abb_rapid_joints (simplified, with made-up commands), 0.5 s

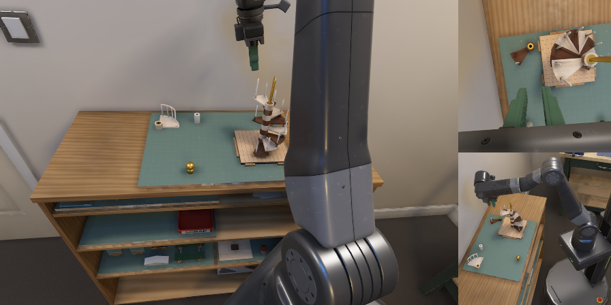R joints 26 37 63 -11 83 -73, 512 -345 1107, -14 -15 -98, -75 66 1, 20. Torso joints 474. Base. Camera 75 242 1409, 48 -57 -67, -72 -69 7
MoveAbsJ [26.5,37.4,62.6,-11.3,83.5,-73.4], v10, fine, tool0;
g_MoveTo 19.6;
Set_torso [473.6];
Set_base [0.0,0.0,0.0];

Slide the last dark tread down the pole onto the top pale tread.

MoveAbsJ [31.3,47.8,63.3,-12.4,71.2,-77.5], v300, fine, tool0;
Set_base [-0.2,0.1,0.0];
